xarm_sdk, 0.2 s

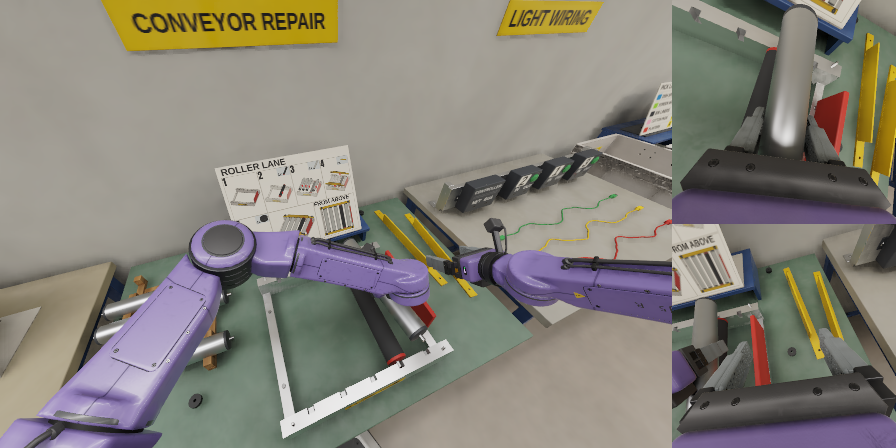R 514 -276 217, 72 26 -64, 34 -94 0, 94. L 497 -91 128, 55 18 -81, 50 -85 15, 54. Base. Camera 134 3 684, 72 3 -69, 4 -100 0
right.set_servo_cartesian([513.9, -276.1, 216.6, 179.7, -50.0, 20.2])
right.set_gripper_position(850)
left.set_servo_cartesian([496.7, -90.7, 127.9, 169.3, -34.1, 36.6])
left.set_gripper_position(488)
base.move(0.0, 0.0, 0.0)

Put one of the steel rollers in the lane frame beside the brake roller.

right.set_servo_cartesian([513.2, -275.6, 217.0, 179.7, -50.0, 20.3])
left.set_servo_cartesian([501.4, -133.9, 111.7, 168.0, -34.0, 31.9])
left.set_gripper_position(299)
